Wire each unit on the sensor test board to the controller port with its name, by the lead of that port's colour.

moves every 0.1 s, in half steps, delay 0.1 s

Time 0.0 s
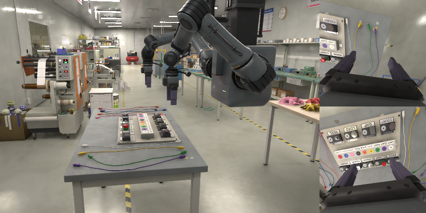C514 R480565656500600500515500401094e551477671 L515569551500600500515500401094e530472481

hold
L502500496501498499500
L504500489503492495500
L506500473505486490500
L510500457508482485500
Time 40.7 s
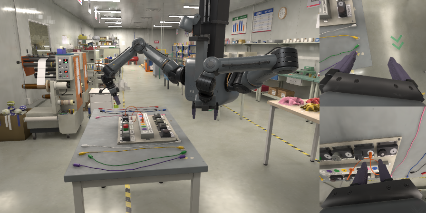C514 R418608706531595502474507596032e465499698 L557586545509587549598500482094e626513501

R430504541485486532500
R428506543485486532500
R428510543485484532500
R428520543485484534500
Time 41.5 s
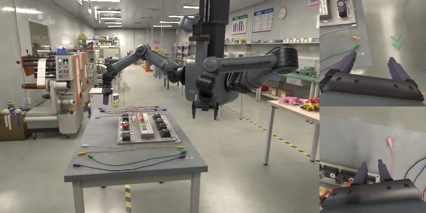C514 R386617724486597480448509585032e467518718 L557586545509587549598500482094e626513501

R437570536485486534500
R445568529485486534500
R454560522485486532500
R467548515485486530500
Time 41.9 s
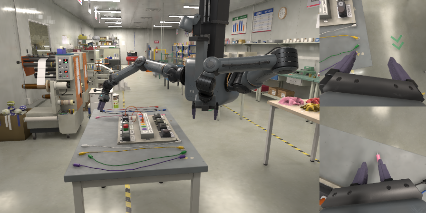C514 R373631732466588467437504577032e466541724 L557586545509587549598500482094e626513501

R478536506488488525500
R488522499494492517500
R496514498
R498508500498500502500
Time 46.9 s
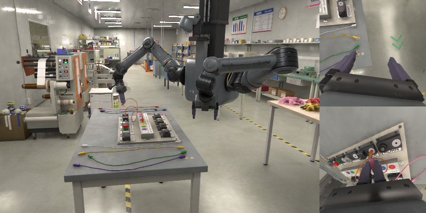C514 R432608711526591469519527594013e481497717 L557586545509587549598500482094e626513501

R570498473499520468500
R572498475499520468500
R570496473499520468500
R568496473499522468500
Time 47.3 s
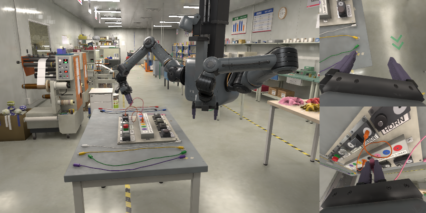C514 R448607705542583463539521590013e483496719 L557586545509587549598500482094e626513501

R566496476501522468500
R558498476501520468500
R546502480499520468500
R535514485499520470500
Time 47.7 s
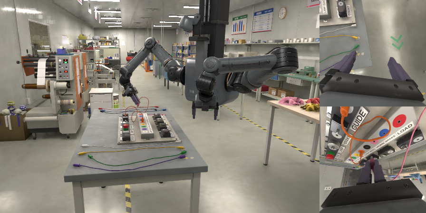C514 R461607700554571455557509582013e484499721 L557586545509587549598500482094e626513501

R525528490499518472500
R515544493500512480500
R506556495499506488500
R502556500500502496500
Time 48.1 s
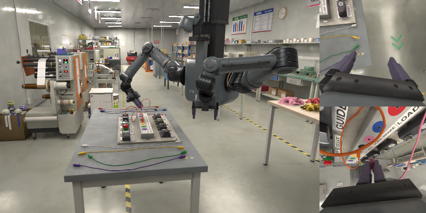C514 R464616698560562449565499576013e478509724 L557586545509587549598500482094e626513501

R500552500
R498538500
R500522500
R500510502
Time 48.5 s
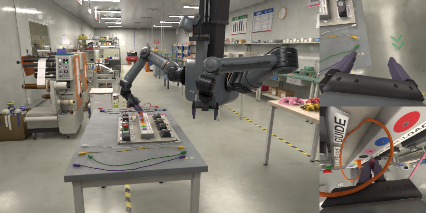C514 R464624698560562449565499576013e475515725 L557586545509587549598500482094e626513501

hold
hold
hold
R498506500498500498500
R498512500498500496500
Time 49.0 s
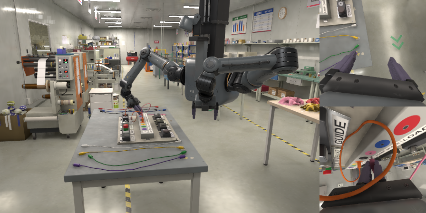C514 R464625698560562449565499576013e475516725 L557586545509587549598500482094e626513501

R498514500498500496500
R498512500
R500510500
R502510500502500500500
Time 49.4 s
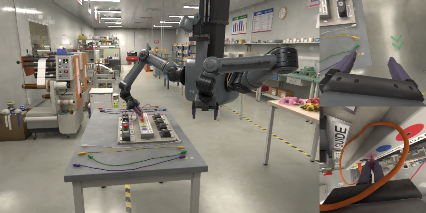C514 R464628698561560448565499576013e473519725 L557586545509587549598500482094e626513501

R502512500
R502516500502500502500
R504512500
R506514499
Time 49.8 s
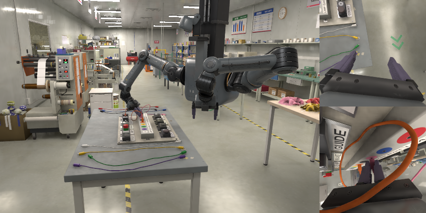C514 R464629698561559448566499576013e472520725 L557586545509587549598500482094e626513501

R506516501500500500500
R504518504498500496500
R506518503500500502500
R506520503505498512500
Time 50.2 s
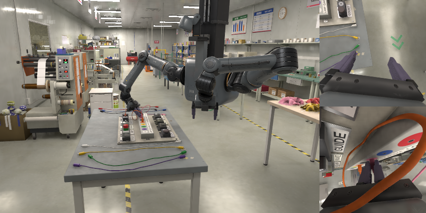C514 R464630698562557446566499575013e472522725 L556586545509587549598500482094e626513501

R508524501511498513500
R508526501517500508500
R508528503512500503500
R506524503504500500500
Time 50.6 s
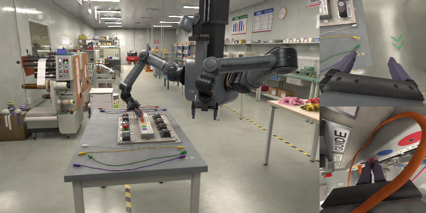C514 R464630698560561448566499575013e473520726 L556586545509587549598500482094e626513501

R504510502502500502500
R500496500
R498494500
hold
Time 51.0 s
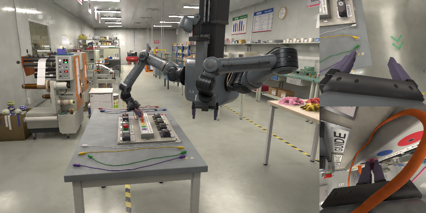C514 R464630698560562449566498575013e473520726 L557586545509587549598500482094e626513501

R498494502
hold
R498494502498500500511
R498496500
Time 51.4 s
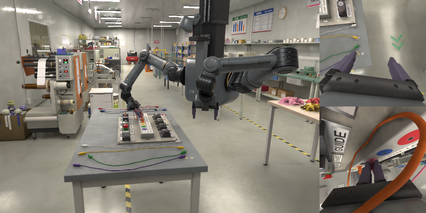C514 R464630698559562449566499575013e474519726 L557586544509587549598500482094e626513501

R498500500
hold
hold
hold
